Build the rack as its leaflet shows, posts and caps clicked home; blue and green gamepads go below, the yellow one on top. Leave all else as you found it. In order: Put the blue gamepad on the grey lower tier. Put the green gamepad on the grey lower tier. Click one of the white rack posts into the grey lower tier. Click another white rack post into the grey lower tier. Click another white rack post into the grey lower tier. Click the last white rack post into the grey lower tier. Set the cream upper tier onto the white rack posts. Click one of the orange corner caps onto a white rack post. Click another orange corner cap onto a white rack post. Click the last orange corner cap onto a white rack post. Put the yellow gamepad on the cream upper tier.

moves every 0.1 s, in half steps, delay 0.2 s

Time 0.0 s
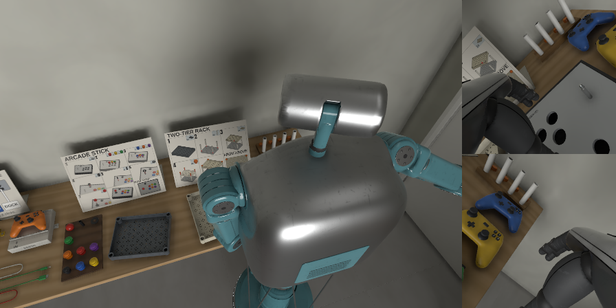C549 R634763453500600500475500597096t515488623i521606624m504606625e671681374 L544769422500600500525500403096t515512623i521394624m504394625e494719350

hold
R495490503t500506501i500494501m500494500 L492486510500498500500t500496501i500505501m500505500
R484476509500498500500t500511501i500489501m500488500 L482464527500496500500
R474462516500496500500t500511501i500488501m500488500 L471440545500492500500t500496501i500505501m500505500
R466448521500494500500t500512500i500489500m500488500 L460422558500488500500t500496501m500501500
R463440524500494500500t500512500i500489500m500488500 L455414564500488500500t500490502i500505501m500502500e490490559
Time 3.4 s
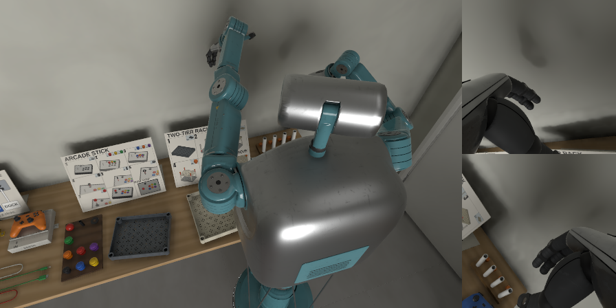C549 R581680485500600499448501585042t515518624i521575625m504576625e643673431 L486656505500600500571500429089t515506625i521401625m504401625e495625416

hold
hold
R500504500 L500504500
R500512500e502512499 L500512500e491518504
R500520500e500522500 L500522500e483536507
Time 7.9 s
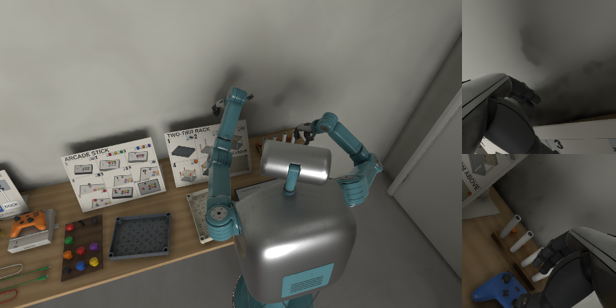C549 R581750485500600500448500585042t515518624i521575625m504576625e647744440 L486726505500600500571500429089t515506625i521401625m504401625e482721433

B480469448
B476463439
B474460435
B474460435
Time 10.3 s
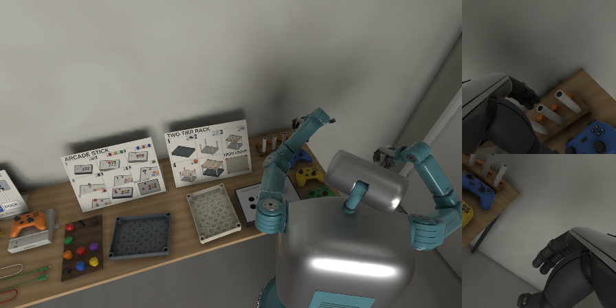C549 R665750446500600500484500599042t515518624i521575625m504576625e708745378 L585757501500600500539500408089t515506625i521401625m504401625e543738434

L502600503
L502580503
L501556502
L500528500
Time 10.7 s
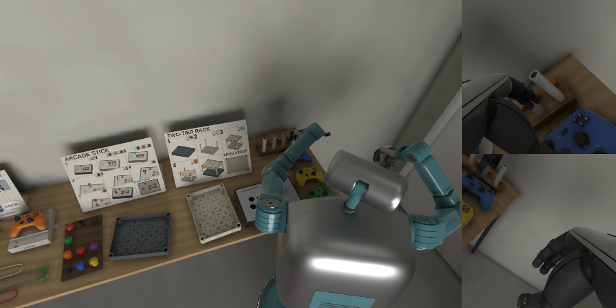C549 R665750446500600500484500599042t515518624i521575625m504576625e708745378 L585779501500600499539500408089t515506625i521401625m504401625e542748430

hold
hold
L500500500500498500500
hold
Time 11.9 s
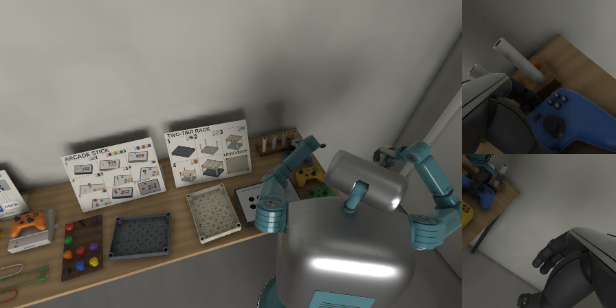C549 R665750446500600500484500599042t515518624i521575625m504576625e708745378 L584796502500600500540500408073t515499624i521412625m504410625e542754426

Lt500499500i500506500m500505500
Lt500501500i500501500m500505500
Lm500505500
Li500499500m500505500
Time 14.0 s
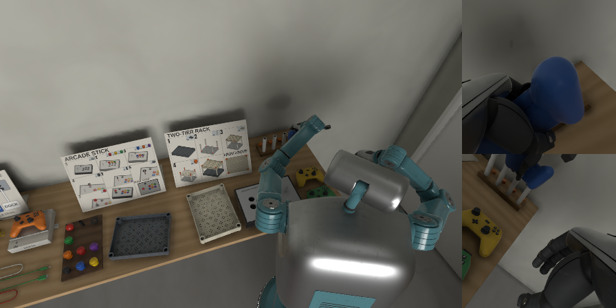C549 R638752442501600500476500597042t515518624i521575625m504576625e700745391 L580758499501600501540501408014t517464621i521439622m504431623e539741433

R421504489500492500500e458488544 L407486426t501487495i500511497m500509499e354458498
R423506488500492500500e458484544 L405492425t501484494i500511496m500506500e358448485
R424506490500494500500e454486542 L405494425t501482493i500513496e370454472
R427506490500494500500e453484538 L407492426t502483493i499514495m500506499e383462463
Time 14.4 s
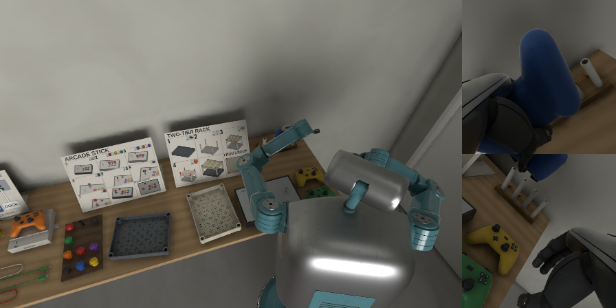C549 R622754440500600500470500595042t515518624i521575625m504576625e692742401 L562752484500600502539502408001t517461620i521445622m504443621e514736435

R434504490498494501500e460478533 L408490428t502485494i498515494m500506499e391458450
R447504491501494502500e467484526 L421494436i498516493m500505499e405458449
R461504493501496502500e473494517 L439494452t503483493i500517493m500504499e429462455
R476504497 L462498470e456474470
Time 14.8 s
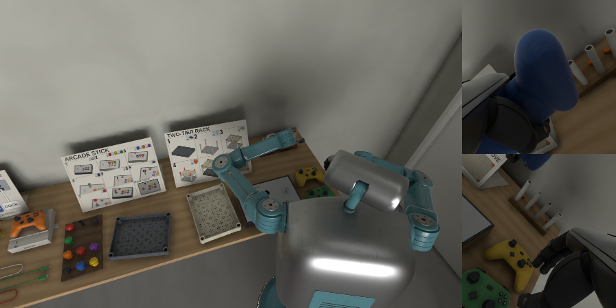C549 R606755438501600500466500594042t515518624i521575625m504576625e681737410 L540751467500600501539501408000t515457620i517447622m504450621e483725424

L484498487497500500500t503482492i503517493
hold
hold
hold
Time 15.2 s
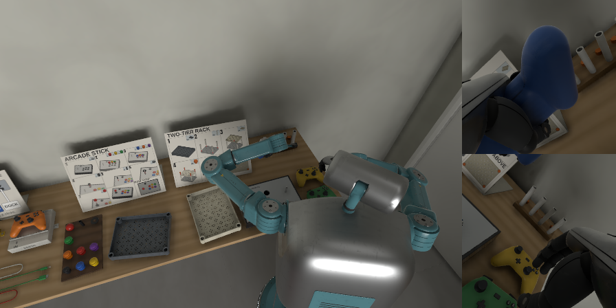C549 R603756437500600500465500594042t515518624i521575625m504576625e678737412 L535750463500600500539500408000t516458620i517447623m504451621e477722420

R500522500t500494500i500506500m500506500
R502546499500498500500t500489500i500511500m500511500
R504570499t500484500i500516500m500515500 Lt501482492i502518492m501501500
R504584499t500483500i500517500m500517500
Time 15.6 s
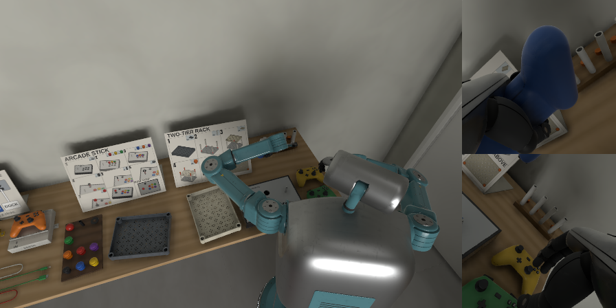C549 R603759437500600500465500594048t515515624i521579625m504579625e679738411 L535750464500600500539500408000t516458620i517447623m504451621e478721420

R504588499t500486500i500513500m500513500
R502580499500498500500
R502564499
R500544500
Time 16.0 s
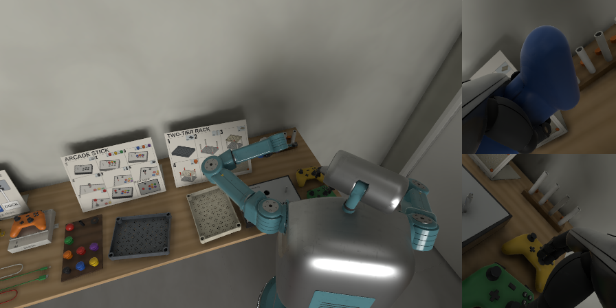C549 R603776437500600500464500593087t515496624i521598625m504598625e682747405 L535750464500600500539500408000t516458620i521447623m505451621e478722420

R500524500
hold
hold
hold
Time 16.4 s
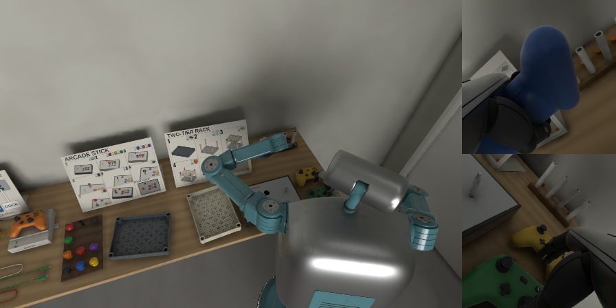C549 R604784437500600500463500593090t515494624i521599625m504599625e683752401 L535750464500600500539500408000t516458620i521447623m505451621e478721420

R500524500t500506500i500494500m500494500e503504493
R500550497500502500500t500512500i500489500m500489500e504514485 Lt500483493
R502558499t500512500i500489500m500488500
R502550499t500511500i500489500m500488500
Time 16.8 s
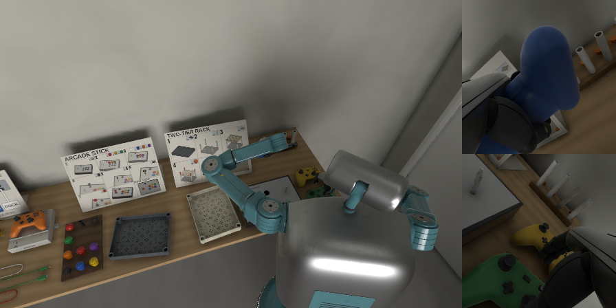C549 R604787437500600500463500593082t515498625i521595626m504596625e683752401 L535750464500600500539500408000t516458620i521447623m505451621e478721420

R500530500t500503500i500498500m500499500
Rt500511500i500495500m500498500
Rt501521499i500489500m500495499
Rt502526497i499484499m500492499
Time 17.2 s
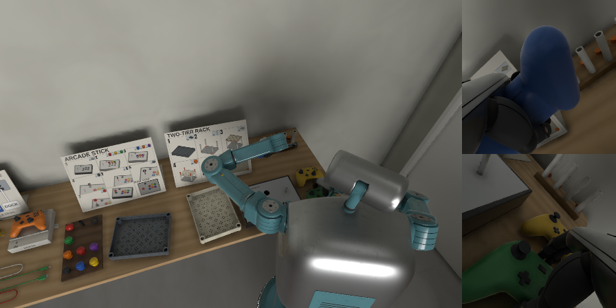C549 R604796437500600500464500593064t515507624i521586625m504587625e684756397 L535750464500600500539500408000t516458621i521447623m505451621e478721420

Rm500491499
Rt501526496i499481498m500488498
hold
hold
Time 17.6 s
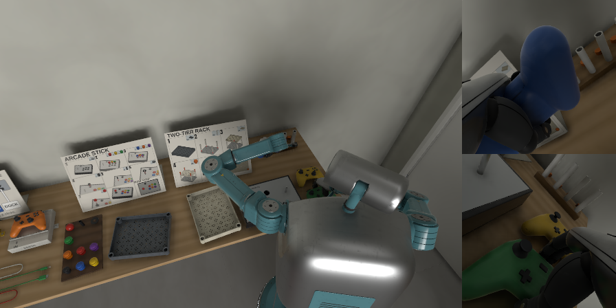C549 R604796437500600500464500593061t515510624i521585625m504586625e684756397 L535750464500600500540500408000t516458621i521447623m505451621e478721420

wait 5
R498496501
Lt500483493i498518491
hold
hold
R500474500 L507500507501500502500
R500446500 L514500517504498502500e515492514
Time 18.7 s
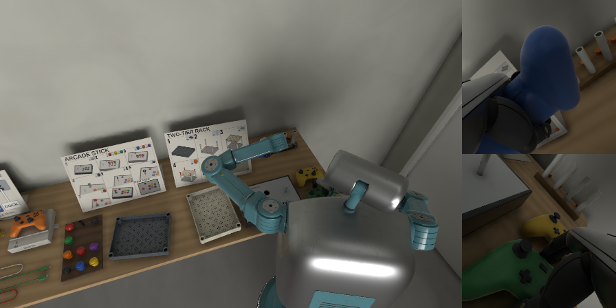C549 R603796437500600500464500593061t515510624i521585625m504586625e684756398 L535750464500600500539500408000t516458621i522448623m505451621e478721420

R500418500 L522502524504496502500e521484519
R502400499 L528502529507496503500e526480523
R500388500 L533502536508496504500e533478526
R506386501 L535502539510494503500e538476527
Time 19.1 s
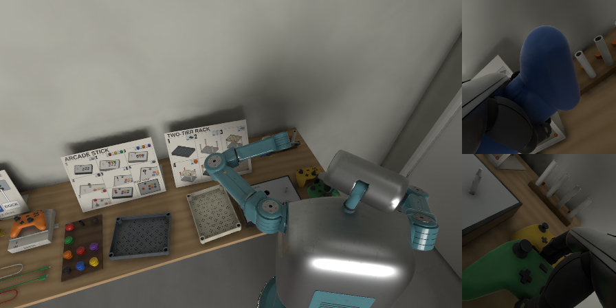C549 R604780437500600500464500593061t515510624i521585625m504586625e683750403 L540751468498600503541504409000t516458621i522448623m505451621e482719424

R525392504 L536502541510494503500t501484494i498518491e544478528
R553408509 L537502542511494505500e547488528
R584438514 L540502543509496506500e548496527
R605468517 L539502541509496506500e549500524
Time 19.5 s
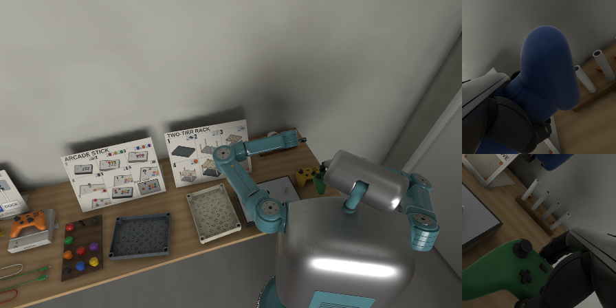C549 R607760438500600500464500593061t515510624i521585625m504586625e683741408 L546752476495600508545510411000t516459621i521448623m505451621e489715428

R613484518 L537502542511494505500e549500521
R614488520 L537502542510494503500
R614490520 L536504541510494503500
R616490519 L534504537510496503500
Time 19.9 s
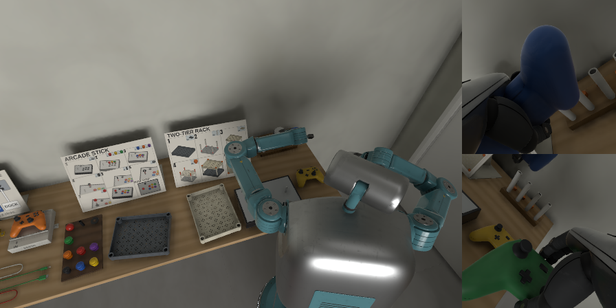C549 R632753442500600500464500593061t515510624i521585625m504586625e703734393 L555753487490598515548518414000t516459621i520448623m505451621e502715435

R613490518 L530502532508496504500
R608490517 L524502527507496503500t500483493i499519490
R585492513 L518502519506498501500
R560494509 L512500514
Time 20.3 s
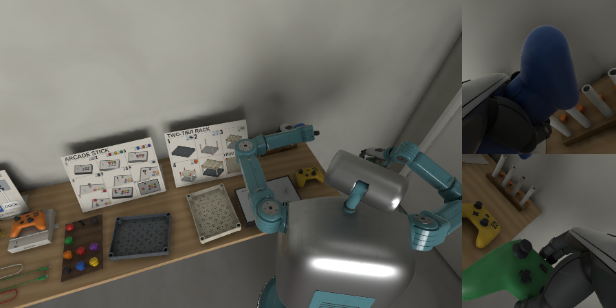C549 R653751445500600500464500593061t515510624i521585625m504586625e712731381 L561753494487597520550523417000t516459621i520448623m505451621e510715437

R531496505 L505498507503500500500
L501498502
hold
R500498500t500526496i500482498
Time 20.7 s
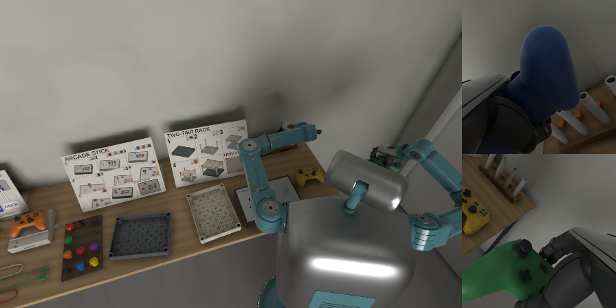C549 R664750447500600500464500593061t515510624i521585625m504586625e716729373 L563754496486597522551526418000t516459621i522448622m505451621e514716438

hold
B500502505
Lt500484494 B501505513
B501508522
B501512531
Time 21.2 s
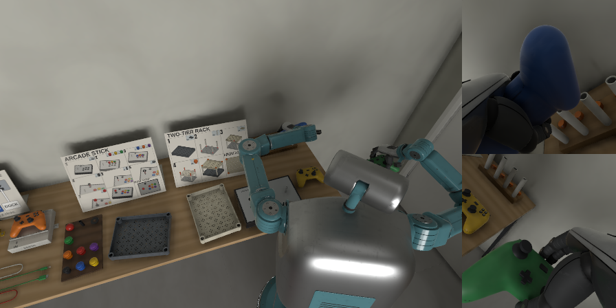C549 R663750448500600500463500593061t514509624i521585625m504586625e715729375 L561754496486597522551526418000t516459621i522448622m505451621e511716437

B501515539
B501517547
B501519554
B501522561
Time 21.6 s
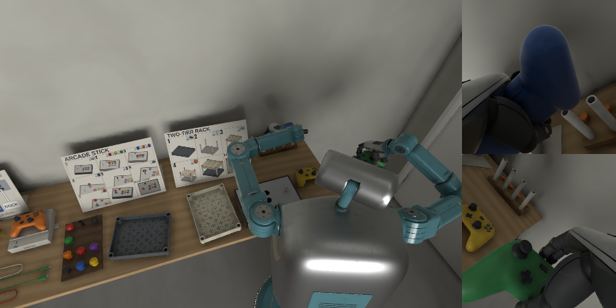C549 R648750455500600500455500589061t514509624i521585625m504586625e707729386 L542754495484597521558526423000t516459621i522448622m505451621e499716432

R499498498 B501524566
B502526571
B502527574
B501528577
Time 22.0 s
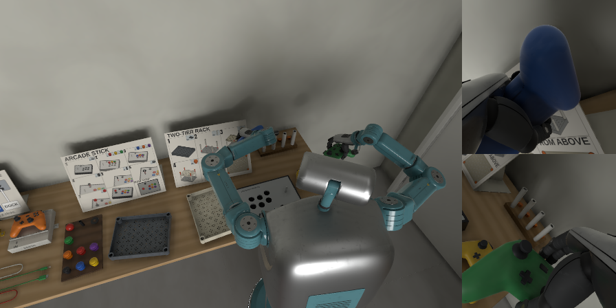C549 R610750468500600500437500578061t514509624i521585625m504586625e678729416 L498754484480597517573526437000t516459621i522448622m505451621e466716410

B501529579
B501530580
B501529579
Rt503526496 B501528577
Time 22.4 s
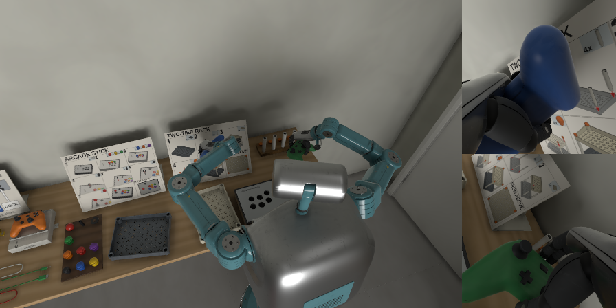C549 R570750472500600500422500563061t514509624i521585625m504586625e652729433 L458754464477597513585526454000t516459621i522448622m505451621e444716389

B501527575
B501526572
B501525567
B501523562
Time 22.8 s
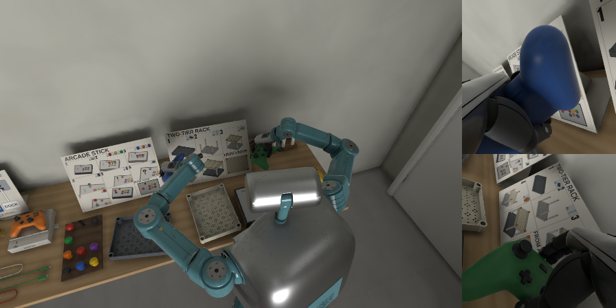C549 R525750466500600500410500543061t515509624i521585625m504586625e614729448 L417754432475597507593526475000t516459621i522448622m505451621e422716356

B501520556
Rt501525497i500483499m501490499 B502517549
B502515541
B501512532
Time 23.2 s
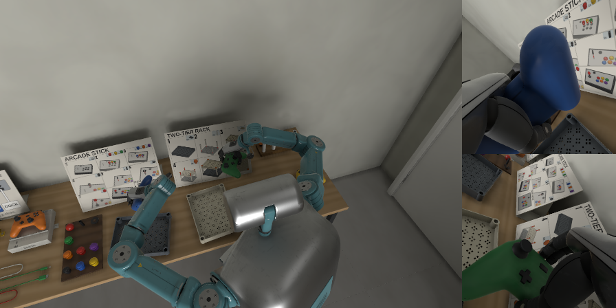C549 R487750452500600500403500522061t515509624i521585625m504586625e575729454 L389754396474597501597526496000t516459621i522448622m505451621e410716319

Lt501484494i497519490 B500509524
B500506515
B500502507
Rt501527496i499483498
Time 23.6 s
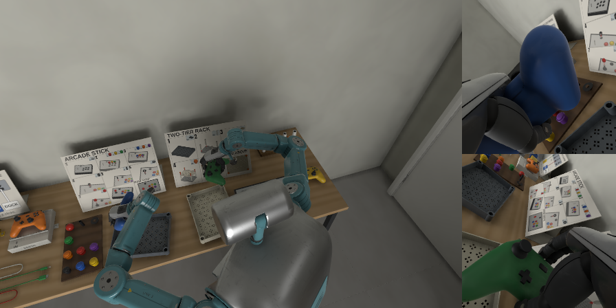C549 R472750444500600500401500514061t515509624i522585626m505586625e563729453 L380754379474597499597526504000t517459621i522448622m505451621e408716308

hold
hold
hold
hold
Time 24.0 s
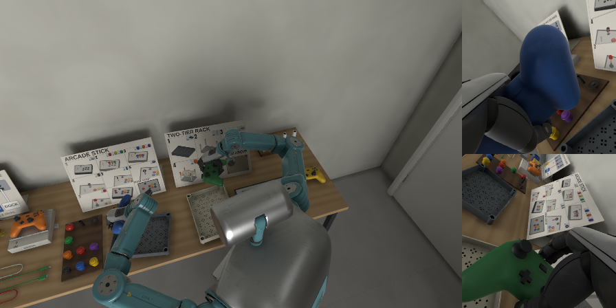C549 R471750443500600500401500513061t515509624i522585626m505586625e561729453 L379754377474597499596526505000t517459621i522448622m505452621e407716306

hold
L491522504500500507500
Rt502526496 L480550509499498516500
L470576514498498521500
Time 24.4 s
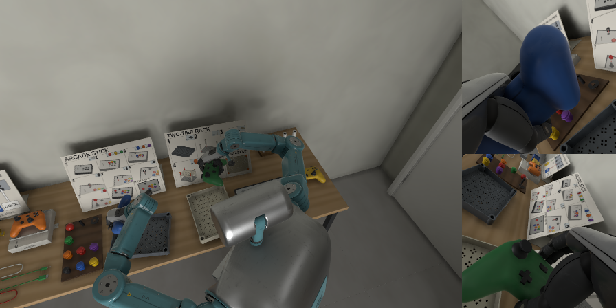C549 R471750443500600500401500513061t515509624i522585626m505586625e561729453 L379754377473596499596527506000t517459621i522448622m505452621e407716306

L464590515498496526500
L463594517498496528500e521552534
L466588514500498527500e524548534
Rt502525497i499484498 L476572512499500520500e521542527
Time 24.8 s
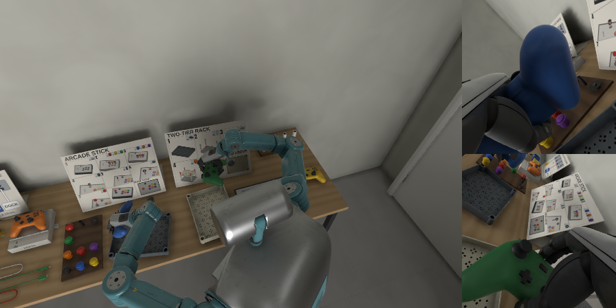C549 R471750443500600500401500513061t515509624i522585626m505586625e561729453 L372771380459591496591542507000t517459621i522448622m505452621e410724310

L486556505501500512500e518534519
L494544502
L497538502501500502500
Rt502524498i499485499m499491499 L500540500
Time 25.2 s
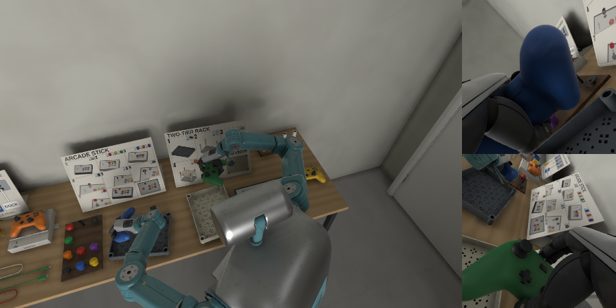C549 R471750443500600500401500513061t516509624i521585625m505586625e561729453 L366786382447585495585553508000t517459621i522448622m505452621e415734317

L500540500
Rt502524497 L500536500
Rt501526496i500483498m501490498 L500532500
L502520499
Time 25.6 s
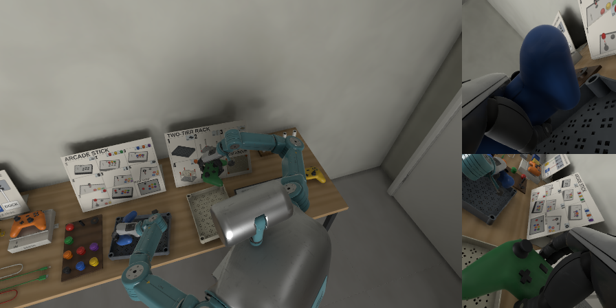C549 R471750443500600500401500513061t516509625i521585625m503585625e561729453 L366794382447585495584553508000t517459621i522448622m505452621e417738318

Ri500482498
Rt501527496
hold
Lt501489496i498515493
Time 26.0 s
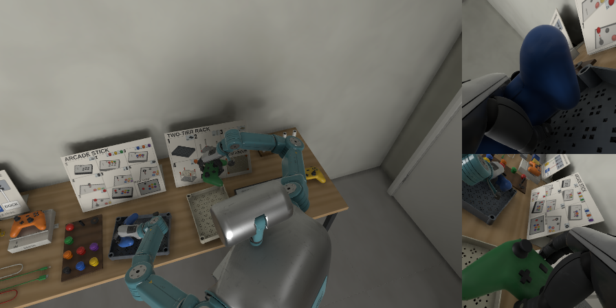C549 R471750443500600500401500513061t516509624i521584625m504585625e561729453 L366797382447585495584553508000t517459621i522448622m505452621e419741319

L498494501t500496499i499505498
L500490503t500501500i501500500m500499500
L501490502t500501500i501499500m500498500
L500494500t500501500i501499500m500497501
L499496498t500501500m500497501
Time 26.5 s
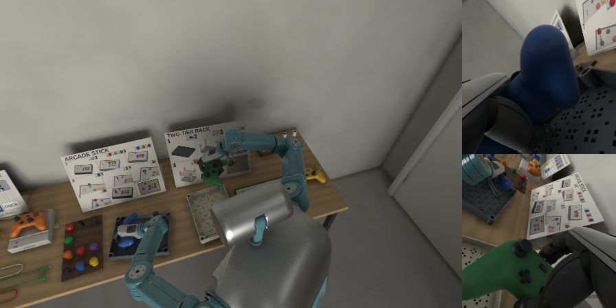C549 R471750443500600500401500513061t516509624i521584625m504585625e561729453 L366796383447585495584553508000t517461622i521446623m505452621e419741319

L500496500t500505500i500494500m500492501
L502494499t499515501i500484501m500484502
Rt500527496 Lt498524501i500475501m500483502
L500496500499500496500t499530501i499470500m499479503
